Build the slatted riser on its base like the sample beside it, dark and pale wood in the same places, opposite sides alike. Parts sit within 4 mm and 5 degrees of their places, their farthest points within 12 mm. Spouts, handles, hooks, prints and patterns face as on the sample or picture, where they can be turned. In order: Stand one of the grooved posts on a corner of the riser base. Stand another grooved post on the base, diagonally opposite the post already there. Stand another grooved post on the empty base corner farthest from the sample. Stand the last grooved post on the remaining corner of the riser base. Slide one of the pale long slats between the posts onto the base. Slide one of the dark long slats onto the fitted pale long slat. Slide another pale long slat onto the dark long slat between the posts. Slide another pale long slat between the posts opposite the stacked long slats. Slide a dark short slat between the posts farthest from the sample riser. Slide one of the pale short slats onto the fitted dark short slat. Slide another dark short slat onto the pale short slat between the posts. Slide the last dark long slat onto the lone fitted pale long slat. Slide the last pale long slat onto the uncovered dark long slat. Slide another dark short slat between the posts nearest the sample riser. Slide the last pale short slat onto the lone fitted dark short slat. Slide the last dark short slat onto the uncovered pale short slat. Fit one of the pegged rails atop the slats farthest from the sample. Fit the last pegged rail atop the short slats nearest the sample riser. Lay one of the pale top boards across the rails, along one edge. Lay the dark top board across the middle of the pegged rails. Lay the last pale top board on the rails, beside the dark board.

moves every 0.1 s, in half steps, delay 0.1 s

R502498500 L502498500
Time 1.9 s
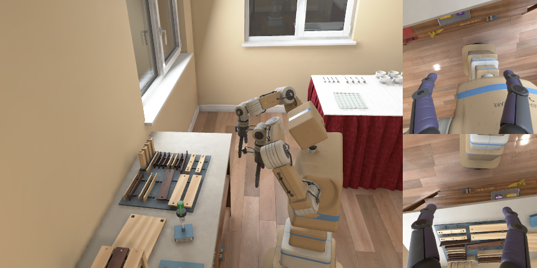C531 R538754639500600500468501405126t500426646i500574647e594686656 L552748569500600500532500595126t500575646i500426647e557681512

R502494500 L502494500
R504486499e494494499 L504486499e495492505
R504474501e490484502 L504476499e489482506
R504464501e488474502 L504464501e489470506
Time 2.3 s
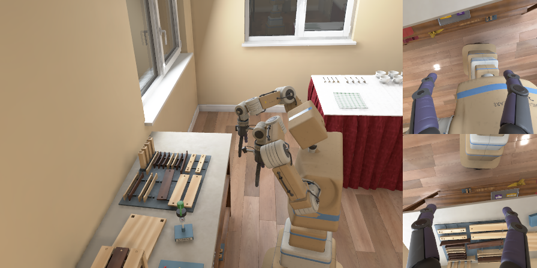C531 R538751639500600500468500405126t500426646i500574647e594684655 L552745568500600500532500595126t500575646i500426647e557679513

R504456499e491468495 L502454500e493464507
R502446500e494464487 L502446500e499460508
R502444500e493462485 L504444499e503456508
R504452499e492464491 L504452499e499458506
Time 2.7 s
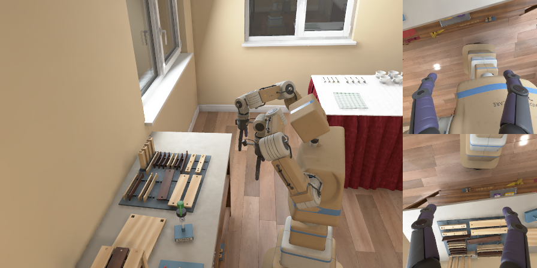C531 R538741639500600500468500405126t500426646i500574647e593676654 L552734568500600500532500595126t500575646i500426647e557670514

R504456499e493464497 L502458502e497460505
R502454500e495462493 L502454502e501458504
R502458500e493464495 L502456500e500458502
R504458499e493464497 L502456500e500458502
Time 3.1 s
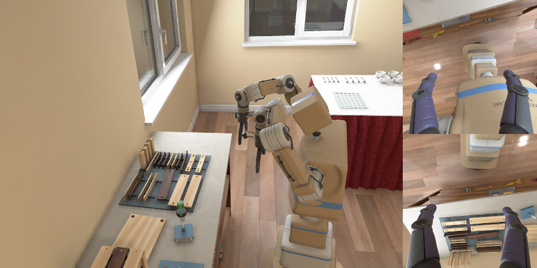C531 R538732639500600500468500405126t500426646i500574647e592668653 L552725568500600500532500595126t500575646i500426647e557661514

R504456501e495464497 L502456500e500458502
R502454502e497462494 L504454499e500458502
R502456500e497462494 L504456499e500458502
R504454499e497460494 L502454502e501458504
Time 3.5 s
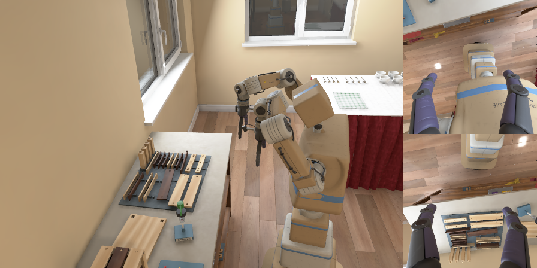C531 R538722639500600500468500405126t500426646i500574647e592659653 L552716568500600500532500595126t500575646i500426647e557652514

R504458499e497462496 L502456502e499458504
R504458499e498460498 L504456499e498458502
R502456502e497460496 L504456499e500458500
R502456502e497460496 L502456500e500458502
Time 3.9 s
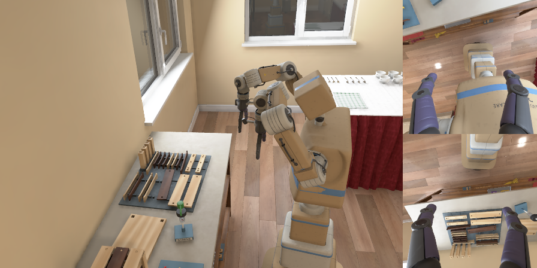C531 R538713639500600501468501405126t500426646i500574647e592650652 L552707568500600500532500595126t500575646i500426647e557643514

R504458499e498460498 L502458500e498458502
R504464499e495464507 L502464500e492462501
R504476499e494474509 L504476501e490472500
R502488502e495486505 L502486502e494486501
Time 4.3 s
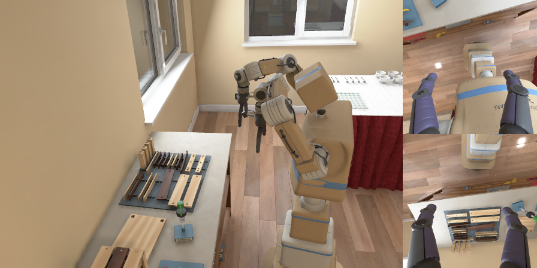C531 R538706639500600501468501405126t500426646i500574647e592642654 L552700568500600500532500595126t500575646i500426647e556635514

hold
hold
hold
hold
L504498499
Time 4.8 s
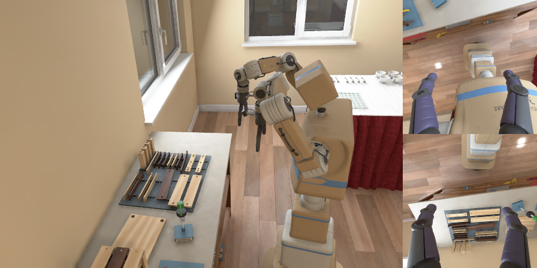C531 R538706639500600501468501405126t500426646i500574647e592641654 L551699569500600500532500595126t500575646i500426647e556634514

B500500502
B500498507
B500497513
B500495519
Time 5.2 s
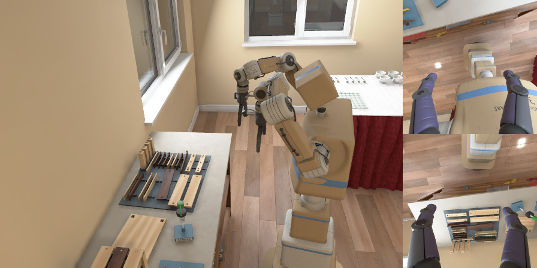C531 R537706638500600501470501405126t500426646i500574647e590641654 L552699568500600500530500595126t500575646i500426647e558634513

B501494526
B501493532
B501491538
R504498500 B501490543
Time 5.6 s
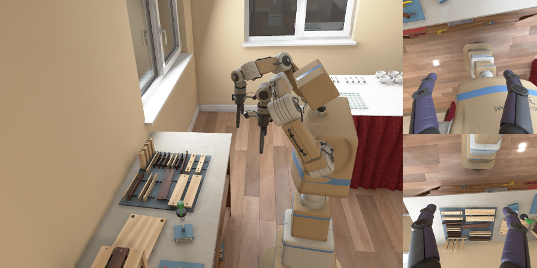C531 R533706633500600501479501402126t500426646i500574647e584641654 L554699564500600500521500598126t500575646i500426647e565634511

B501489549
B501487554
B501485560
B502485563
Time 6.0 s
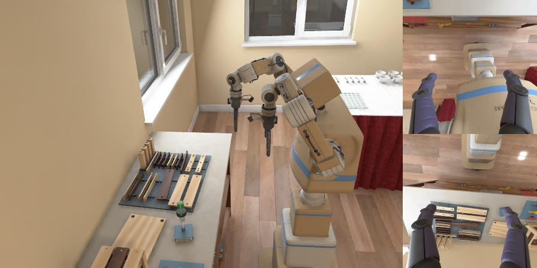C531 R527706624500600501494501400126t500426646i500574647e574641652 L558699559500600500505500600126t500575646i500426647e577634508

B502484568
B502483572
B502483574
B502482577
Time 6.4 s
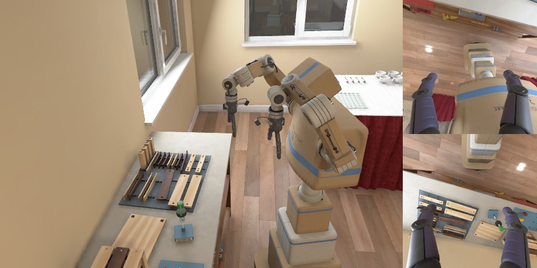C531 R521706612500600501513501401126t500426646i500574647e565641649 L564699554500600500487500599126t500575646i500426647e590634507

B502481581
B503480584
B503480586
B503480587
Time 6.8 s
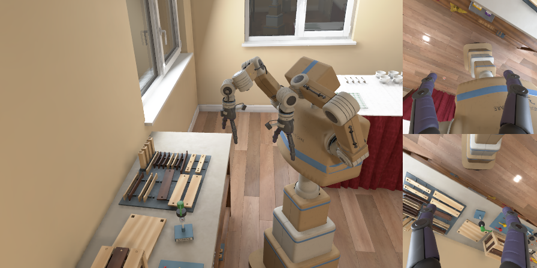C531 R518706593500600501539501408126t500426646i500574647e548641639 L575699549500600500461500592126t500575646i500426647e614634511

B502480587
B503480588
B503480586
B503479588
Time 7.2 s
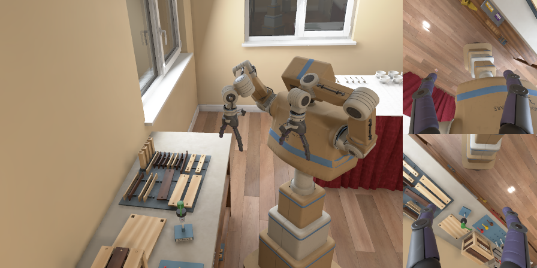C531 R519706574500600501561501421126t500426646i500574647e537641627 L586699546500600500438500579126t500575646i500426647e634634520

B502480585
B502481584
B502481581
B503481579
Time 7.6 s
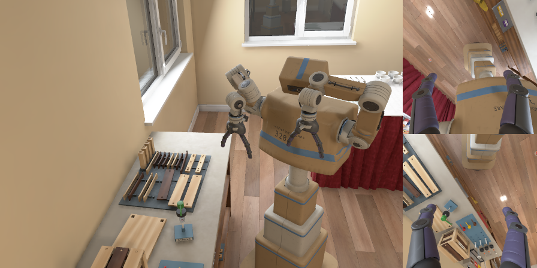C531 R524706559500600500577501436126t500426646i500574647e531641616 L595699547500600500423500563126t500575646i500426647e646634530

B503482576
B502483571
B501484569
B501485563
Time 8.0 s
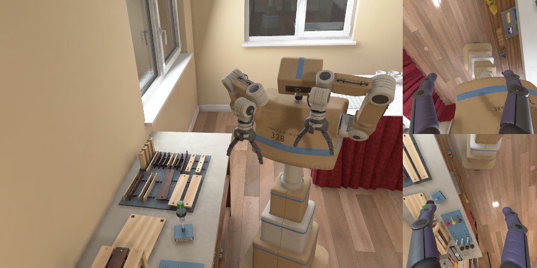C531 R533706544500600500590501457126t500426646i500574647e525641599 L605699549500600500410500543126t500575646i500426647e660634548

B502486561
B502487554
B501488550
B501490545
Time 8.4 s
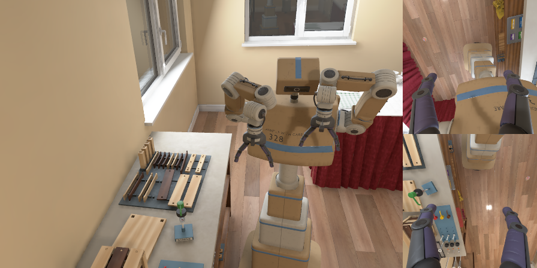C531 R541706536499600500596501473126t500426646i500574647e524641588 L611699552500600500404500527126t500575646i500426647e666634560

B501491539
B501492532
B500494526
B500496521
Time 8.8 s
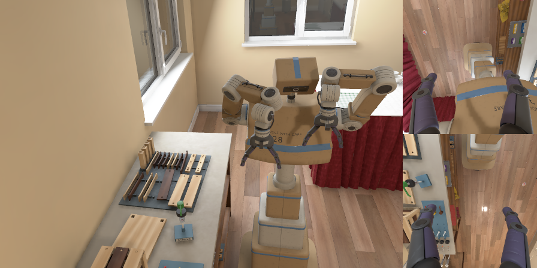C531 R547706532499600500598501482126t500426646i500574647e525641583 L615699555500600500402500518126t500575646i500426647e668634567

B500497515
B500498508
hold
hold
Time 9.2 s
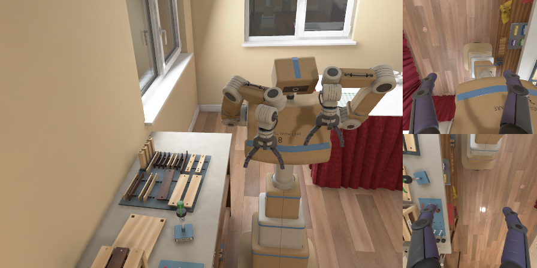C531 R549706530499600500599501486126t500426646i500574647e525641580 L616699556500600500401500514126t500575646i500426647e669634571

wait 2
R498500504
R496504504502502496500
R494510504506504492500
R488516504510506486500
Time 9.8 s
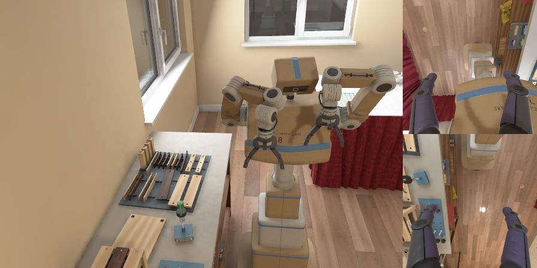C531 R549707530501600501599499485126t500426646i500574647e523642579 L616699556500600500401500514126t500575646i500426647e669634571

R484524506514508482500
R480530508518512478500
R478536508520514474500
R474542510524518470500e432542476
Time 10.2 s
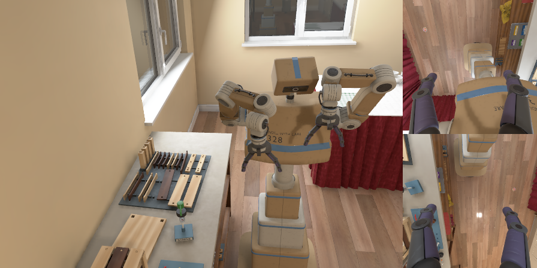C531 R546712531516598512596488477126t500426646i500574647e512648574 L616699556500600500401500514126t500575646i500426647e669634571

R468548514528520468500e424550480
R462552518530524466500e418560481
R458558524534528462500e408574487
R452564530536530462500e406582497
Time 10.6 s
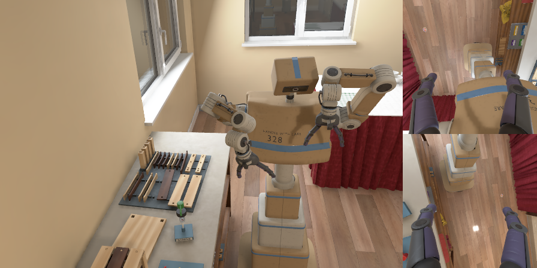C531 R540722533538589525588474460126t500426646i500574647e499656571 L616699556500600500401500514126t500575646i500426647e669634570

R446566536538534462500
R440572544540538460500
R438572550540540460500
R430574564544544462500e412602561
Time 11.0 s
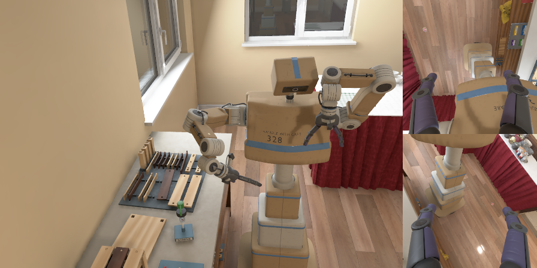C531 R528738541572561534562467429126t500426646i500574647e472682576 L616699556500600500401500514126t500575646i500426647e669634571

R425572576546546464500e417592581
R421568585544546468500e427580594
R419564597544548470500e439568612
R415558611546552474500
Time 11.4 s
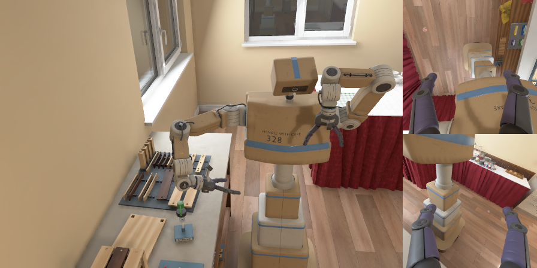C531 R512752557593529520526483405126t500426646i500574647e456700598 L616699556500600500401500514126t500575646i500426647e669634571

R415546625546554478500
R415534635544552482500
R417520645542552488500
R425504650540548494500
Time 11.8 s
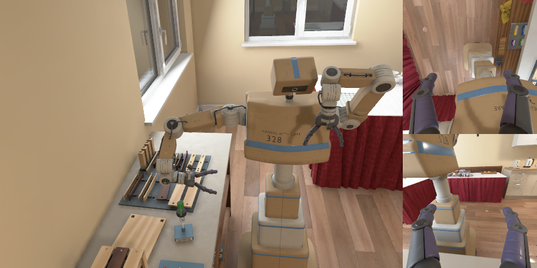C531 R493762583599512488486515402126t500426646i500574647e449704629 L616699556500600500401500514126t500575646i500426647e670634570

R433490654538544502500e513438624
R443482654534540512500e527420614
R449478654528530524500e533406586
R455484646524516538500e536400552
